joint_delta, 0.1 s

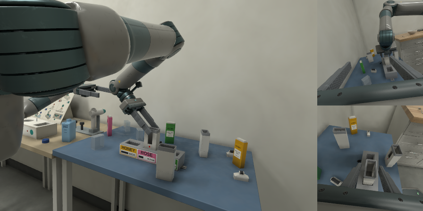R joints 107 7 -127 90 -81 103 168, 598 -190 913, -5 -74 -67, -100 7 0, 57. L joints 49 28 -17 75 116 -84 113, 703 147 1039, 3 -100 -8, -99 -2 -10, 128. Torso joints 646. Base. Camera -88 -473 1130, 92 35 -14, 37 -93 7

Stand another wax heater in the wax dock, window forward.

R546490525519489512434500 L500500500501500500500500
